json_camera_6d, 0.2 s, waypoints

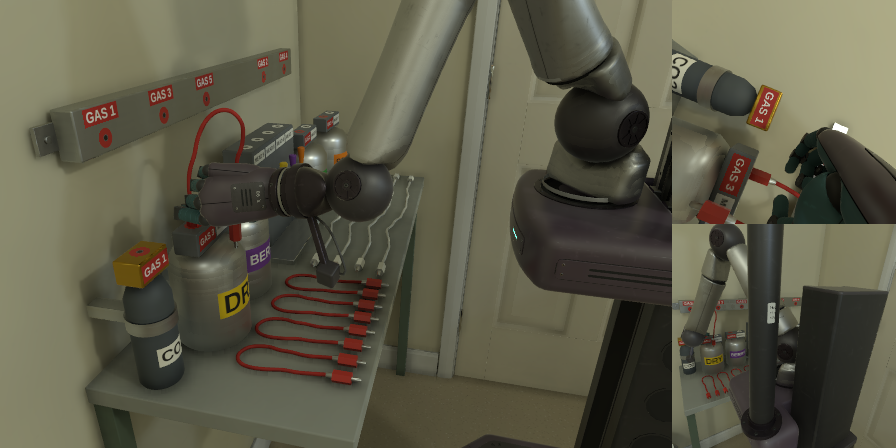R -173 -25 689, -50 -7 87, -86 13 -48, 14, tips 17 27 106, 17 68 108, 6 43 74, -10 40 66, -21 39 60. Base. Camera 508, 0 -91 -41
{"arm": {"position": [-0.173, -0.025, 0.689], "rotation": [0.080, 0.989, 0.128, -0.865, 0.133, -0.485], "gripper": 0.014, "thumb": [0.017, 0.027, 0.106], "index": [0.017, 0.068, 0.108], "middle": [0.006, 0.043, 0.074], "ring": [-0.010, 0.040, 0.066], "little": [-0.021, 0.039, 0.060]}, "base": [0.000, 0.000, 0.000]}

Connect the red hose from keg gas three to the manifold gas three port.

{"arm": {"position": [-0.147, -0.024, 0.693], "rotation": [0.211, 0.965, 0.155, -0.621, 0.254, -0.741], "gripper": 0.014, "thumb": [0.017, 0.026, 0.106], "index": [0.017, 0.069, 0.108], "middle": [0.007, 0.044, 0.074], "ring": [-0.010, 0.040, 0.066], "little": [-0.021, 0.039, 0.060]}, "base": [0.000, 0.000, 0.000]}
